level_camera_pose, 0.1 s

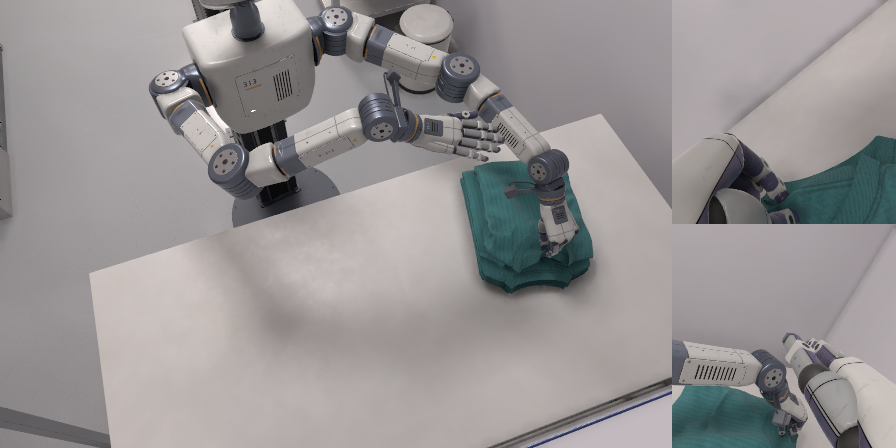R 215 950 689, 33 92 20, 94 -31 -14, 30, tips 55 104 74, 27 144 97, 5 154 102, -18 145 97, -40 123 85. L 485 1237 566, 4 99 -12, -31 12 94, 0, tips 15 -46 123, 15 -62 125, 7 -45 63, -10 -43 56, -22 -41 51. Base. Camera 1333, -3 89 46, 100 4 0
R554738422533592520594469486030t500500500i500500500m500500500r500500500l500500500 L621809392504599488469512594000t500500500i500500500m500500500r500500500l500500500 B500500500

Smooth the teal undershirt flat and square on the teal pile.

R554738422533592520594469486029i500499501m500499501 L621809391t502483492i503517494m500500501l501501501
